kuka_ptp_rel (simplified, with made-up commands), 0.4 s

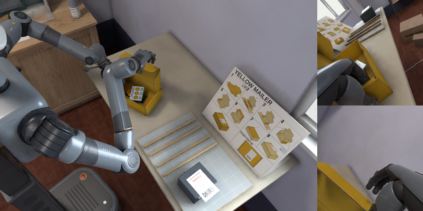R joints 27 29 -32 124 12 -76 35, 584 -60 1128, 33 11 -94, 89 30 35, 46, tips 16 15 124, 26 78 125, 6 78 124, -15 78 121. L joints 59 61 -84 106 92 -31 -31, 512 98 891, 1 0 -100, -20 98 0, 7, tips 17 -32 123, 24 -55 124, 6 -55 123, -13 -55 121. Torso joints 756. Base. Camera 21 -731 2019, 41 42 -81, 71 -70 0

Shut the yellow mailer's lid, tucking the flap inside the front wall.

R: PTP_REL {A1 3.22, A2 5.57, A3 5.88, A4 -7.17, A5 23.19, A6 10.59, A7 -18.37}
R: GRIP(46.9)
L: PTP_REL {A1 0.23, A2 0.40, A3 0.09, A4 0.64, A5 -0.25, A6 -0.19, A7 0.56}
L: GRIP(27.6)
L: SET_thumb({thumb_x 0.1, thumb_y 13.4, thumb_z 0.2})
L: SET_index({index_x 1.2, index_y -17.2, index_z -0.2})
L: SET_middle({middle_x 0.0, middle_y -13.1, middle_z 1.0})
L: SET_ring({ring_x -1.2, ring_y -15.1, ring_z 0.1})
